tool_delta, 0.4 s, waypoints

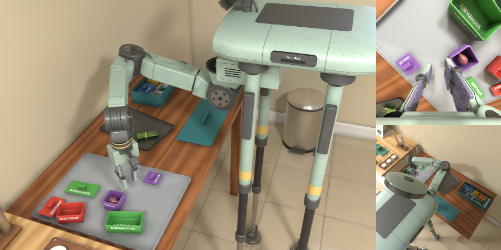R -240 884 906, 0 100 0, -82 0 -57, 28. Base. Camera 961, -3 60 80, 100 5 0

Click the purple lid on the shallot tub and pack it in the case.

R493448501501500568500 B500500500
